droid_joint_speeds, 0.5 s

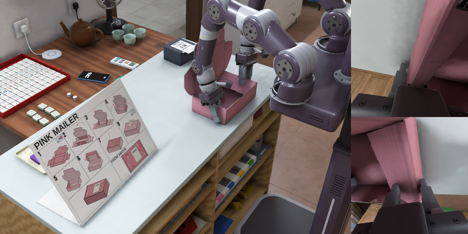R joints -3 38 34 99 44 22 -39, 364 -115 72, -14 26 -96, -3 -97 -25, 42. L joints -13 65 10 93 3 38 9, 350 115 24, -43 7 -90, -4 -100 -6, 15. Torso joints 783. Base. Camera -317 1322 1074, 47 -64 -61, -81 -59 -1

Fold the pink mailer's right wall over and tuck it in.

[-0.25, 0.62, -0.49, -0.26, -1.19, 0.55, 1.47, 0.68, 0.00, 0.00, 0.00, 0.00, 0.00, 0.00, 0.00, 0.89, 0.000, 0.000, 0.000, 0.000]
